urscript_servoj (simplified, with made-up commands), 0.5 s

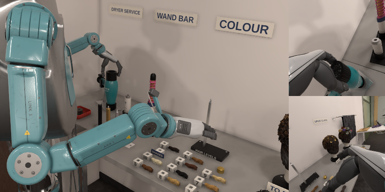R joints -5 21 9 120 36 -48 54, 478 -265 1037, 48 69 -55, 83 -55 4, 96, tips 15 -12 123, 21 106 124, 4 106 125. L joints -7 37 35 99 48 -73 -15, 370 547 967, -1 0 -100, -99 -11 1, 70, tips 15 -5 124, 22 -89 126, 4 -89 125. Torso joints 428. Base. Camera 98 -969 1447, 28 89 -36, 96 -28 5
right: servoj([-0.0948, 0.3598, 0.1533, 2.0863, 0.6339, -0.8358, 0.9363])
right: rq_move(0)
right: set_thumb([0.015, -0.012, 0.123])
right: set_index([0.021, 0.106, 0.124])
right: set_middle([0.004, 0.106, 0.125])
left: servoj([-0.1294, 0.6443, 0.6027, 1.7354, 0.8321, -1.2743, -0.2629])
left: rq_move(70)
left: set_thumb([0.015, -0.005, 0.124])
left: set_index([0.022, -0.089, 0.126])
left: set_middle([0.004, -0.089, 0.125])
set_torso([0.428])
set_base([0.000, 0.000, 0.0000])

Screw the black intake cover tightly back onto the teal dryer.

right: servoj([-0.0947, 0.3592, 0.1525, 2.0841, 0.6340, -0.8343, 0.9352])
left: servoj([0.1050, 0.3588, 0.4779, 1.8708, -0.1198, -1.5970, 0.6949])
left: rq_move(71)
left: set_index([0.021, -0.089, 0.126])
set_base([0.000, 0.000, -0.0002])
